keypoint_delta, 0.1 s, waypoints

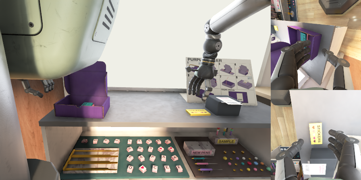R 321 208 677, -11 99 -2, -12 0 99, 71, tips 0 -45 145, 23 44 146, 0 44 146, -23 43 146. L -398 197 614, 60 80 3, -80 60 -4, 31, tips 0 25 145, 23 -23 146, 0 -23 146, -23 -23 146. Base. Camera 1029, 1 28 96, 100 -4 0

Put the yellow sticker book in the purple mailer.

R509530499504501498500499506t500499500i500500500m500500500r500500500 L499500500498503500505497500t500500500i500500500m500500500r500500500 B500501500
